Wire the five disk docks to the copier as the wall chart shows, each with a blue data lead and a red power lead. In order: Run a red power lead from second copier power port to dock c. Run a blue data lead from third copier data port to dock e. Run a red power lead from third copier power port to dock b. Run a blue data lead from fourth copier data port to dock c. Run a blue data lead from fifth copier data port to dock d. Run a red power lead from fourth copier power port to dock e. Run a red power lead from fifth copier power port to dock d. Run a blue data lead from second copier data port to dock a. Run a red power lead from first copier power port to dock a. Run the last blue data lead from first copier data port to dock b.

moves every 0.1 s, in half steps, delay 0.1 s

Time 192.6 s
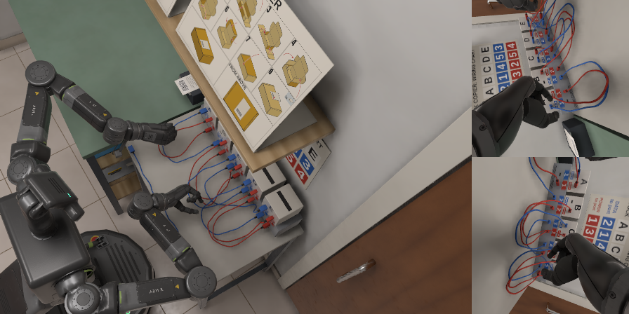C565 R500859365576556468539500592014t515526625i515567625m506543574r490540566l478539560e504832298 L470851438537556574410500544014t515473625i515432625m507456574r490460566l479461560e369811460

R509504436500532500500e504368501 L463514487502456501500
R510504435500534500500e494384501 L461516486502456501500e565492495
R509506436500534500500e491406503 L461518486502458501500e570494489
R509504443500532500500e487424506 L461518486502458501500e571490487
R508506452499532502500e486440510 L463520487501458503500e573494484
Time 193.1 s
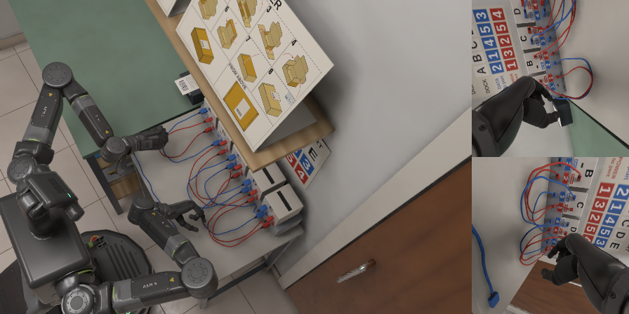C565 R502860349565556448562500578014t515526625i515567625m506543574r490540566l478539560e503806298 L460856435509556583401501510014t515473625i515432625m507456574r490460566l479461560e384810458

R507504461499532502500e484450516 L466518489501456503500
R501508462502530501500e484458516 L468518491501456503500
R498514453503526502500e486466503 L469518492499456502500e566502477
R494524443505522503500e492470497 L466522489499458502500e562474472
R487538441504518505500e492478502 L453534483499462502500e564444461
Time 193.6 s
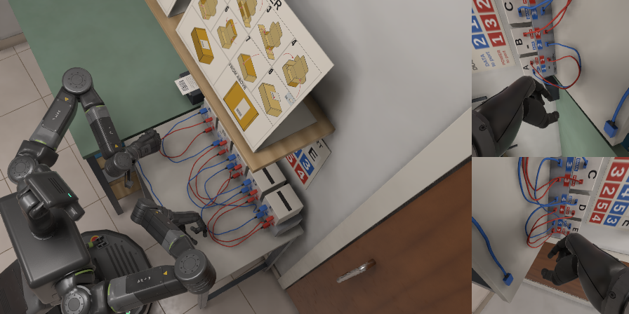C565 R502864337550557435579500561014t515526625i515567625m506543574r490540566l478539560e500796300 L451861433479557580403500474014t515473625i515432625m507456574r490460566l479461560e400809453

R478546447507516504500e493486514 L442544483500466500500e560438456
R473550458507514504500e492494523 L435558483498468499500e559460458
R474544471507512504500e493498529 L441562485498472499500e555490464
R480536479504510505500e491496528 L453556488497478501500e544506474
R487520487503508502500e492490523 L468536491497486501500e526506486
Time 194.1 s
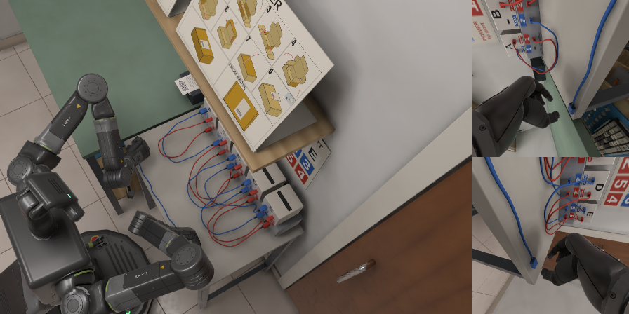C565 R497875328541562433585500552014t515526625i515567625m506543574r490540566l478539560e498794305 L437874430461557572412500452014t515473625i515432625m507456574r490460566l479461560e413802444

R491510492e494494513 L483518493e513506492
Re496496507
R498498499 L498498499500498500500
hold
hold
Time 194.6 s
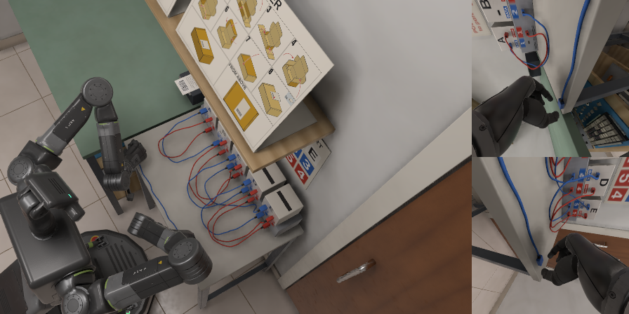C565 R496877327539563433586500550014t515526625i515567625m506543574r490540566l478539560e497793307 L434877429458558570414500448014t515473625i515432625m507456574r490460566l479461560e415803444

hold
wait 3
R500508500491498496500 L501508498513502509500e543490461
R499516502484496492500 L502518497526502515500e578490429
R499524502 L502522497523500513500e572492435
R500522500495498497500 L501520498e539500459
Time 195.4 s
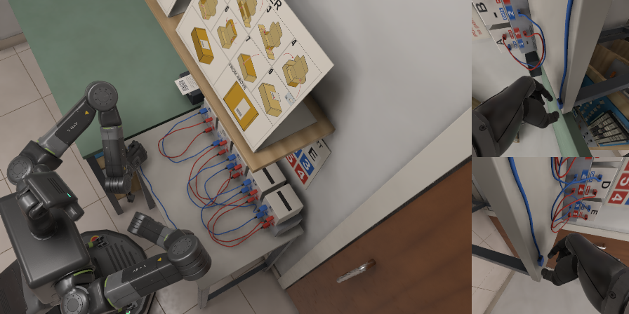C565 R496879328542557430586500552014t515526625i515567625m506543574r490540566l478539560e496796312 L435879429455547576414500449014t515473625i515432625m507456574r490460566l479461560e425801434

R498516499 L498514499502500501500e519498479
R497508501 L498510499e514496483
hold
hold
hold
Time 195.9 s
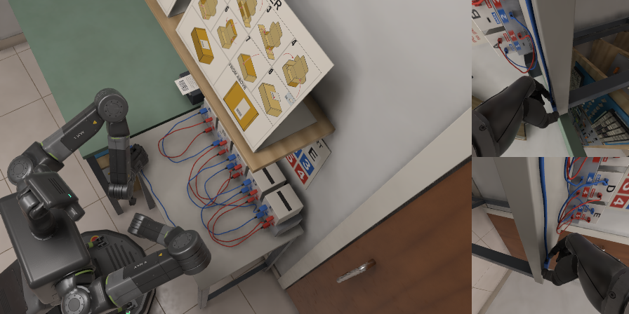C565 R496882328543556429585500552014t515526625i515567625m506543574r490540566l478539560e496798314 L435882429454545577414500449014t515473625i515432625m507456574r490460566l479461560e428801431

Rt500503500i500497500 Lt500496500i500503500
R499502497t500506500i500495500 Lt500494500i500505500
L498500499
Rt500501500i501494500 Lt501495500i501505500
R499502497i501493499 Lt501495500i501506500
Ri501492499 Lt500495500
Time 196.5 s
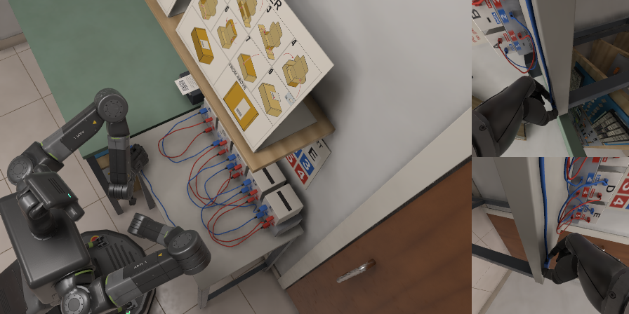C565 R496882328543556429585500552011t515528625i515565626m506543574r490540566l478539560e496798314 L435882429455545577414500449006t515467625i515436626m507456574r490460566l479461560e428801431

Ri501492499 Lt501496498i501505498
Ri501492499 Lt501490496i502510496m500500497r500499498l500499498
Ri501491499 Lt502485494i503515494r500500497l501500497
Ri501490499 Lm500500497l501499497
Ri501490499 Lt501487496m500500497r500500497l501499497
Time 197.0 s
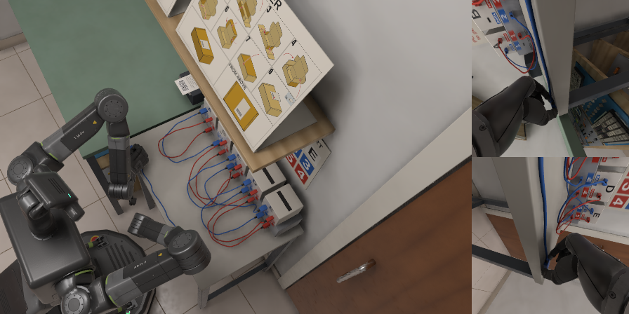C565 R496882328544556429585500552011t515527625i515561627m506543574r490540566l478539560e496798314 L435882429455545577414500449003t515465624i515437625m507456572r490460563l479461558e428801431

Rt500506499i501491498 Lm500500497r500500497
Rt501511497i502488495m500500499r500500498l501500498 Lm500500497l500500498
Rt501516495i503483493m500500497r500500497 Lm500500497r500500497l500500498
Rt501515496i503481493l501501497
Rm500500497r500500497 Lt502487496m500500497r499499497l500499498
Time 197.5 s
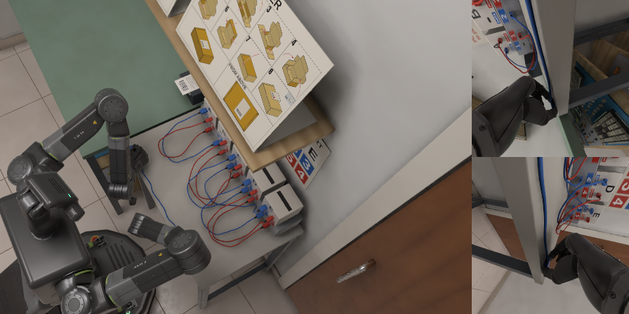C565 R496882328544556429585499552005t515531624i516559626m506543572r490540564l479539558e496798314 L435882429455545577414500449003t515465624i515437625m507456567r491460559l479460554e428801431

R497502498i503482493m500500497r500500497l501501497 L499498497
R499488502t502513496m500500497r500500497 L504484498m500500497l500499498
R504470508m500500497r500500497l500500498 L513466499498504499500
R517452521500488500500t502512497i503485495m500500497r500501497l500500498 L534448506495516497500t501489497i501513497m500499498r500499499
R531444533500474500500t502509498i502491497m500500497l500500498 L553440514492528497500t501493498i501508498
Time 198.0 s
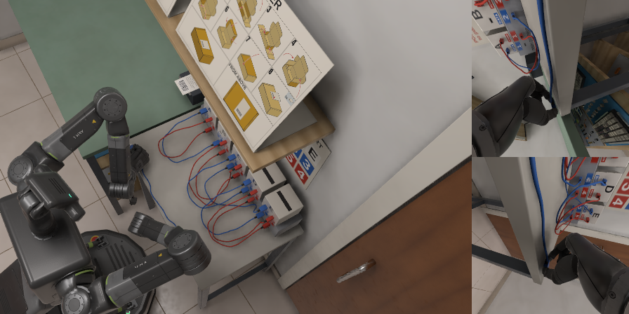C565 R497879329543556429585500553006t514529624i516556626m506544568r490540560l479540554e496794312 L437878429456546577413500451004t515465624i516438625m507456563r490459557l478459551e425795432

R542438545500466500500t501508498i501492498m500500497r500501498l500501498 L569434522489536495500t501495498i501507498m499500500r500498500e434418516
R549434552500464500500t501509498m500501498r500501499 L573434524488538497500t501493498i501508498m500500501e422422520
R545434566500466500500t501511497i501490496r500501499l500501499 L569438529488540497500t501491497i501509497r500499500e404450544
R532440574500466500500t502512497i502488496m500501499r500501499 L557446533491540496500t501489497i501510497e394492566
R515454575503466499500t502513496i502487495l500501499 L538460533493542496500t502488496i502512496r500500499e390524576
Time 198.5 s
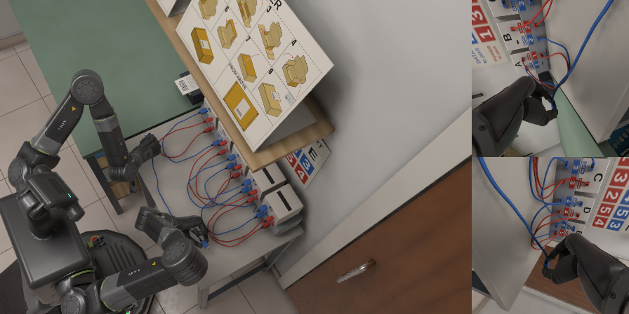C565 R508864342561556443568501574007t515529625i516557626m506545564r490542557l478541552e492780303 L454864435482554582402499479005t515466624i516438625m507455563r490457557l478459551e406782440

R500466569503464499500t502515496i503485495m500500499r499501499 L524470528497544498500t502486496i502513496m500500499e390540571
R485478569500462500500t502516496i503484494 L515480524498542499500i502514496e389550566
R475482577500460500500e506512506 L512482525499542497500t501486496e385560558
R471484587500460500500t502513497i502486495m500500499e511522512 L512484529501542498500e382566547
R470484593502462501500t501512497i501488496e517534514 L511482531500542500500e380570536
